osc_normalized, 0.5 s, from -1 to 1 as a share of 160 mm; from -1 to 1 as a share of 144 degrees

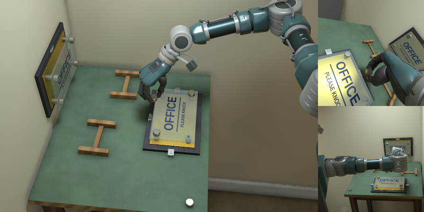R 411 -516 963, -1 0 -100, 96 28 -1, 17, tips 15 28 124, 24 60 126, 6 61 125, -10 42 56, -22 42 51. Base. Camera 597 399 1919, -15 -67 -73, -98 21 1

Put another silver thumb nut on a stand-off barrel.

[-0.266, -0.467, -0.118, 0.002, -0.004, 0.138, 0.95, 0.000, 0.000, 0.000, 0.000, 0.000, 0.000, 0.000, 0.000, 0.000, 0.000, 0.000, 0.000, 0.000, 0.000, 0.000, 0.000, 0.000, 0.000]
